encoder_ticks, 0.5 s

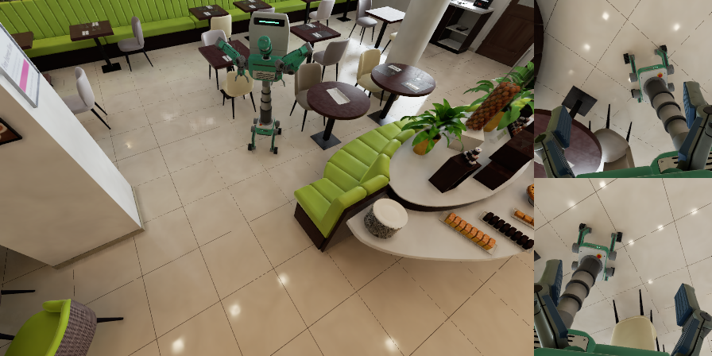R joints 149 29 52 105 -43 -79 53, 430 -189 1202, 0 0 -100, 0 -100 0, 116. L joints 153 26 46 105 -39 -76 49, 431 192 1201, 0 0 -100, 0 -100 0, 116. Torso joints 339. Base. Camera 2579 414 2427, -61 -9 -79, -17 99 2
3743,2381,2634,3246,1560,1152,2653,116,3786,2348,2567,3244,1610,1187,2606,116,339,0,0,2048

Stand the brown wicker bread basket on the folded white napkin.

3745,2382,2635,3249,1561,1152,2655,116,3789,2349,2567,3247,1610,1187,2608,116,339,94,0,2048
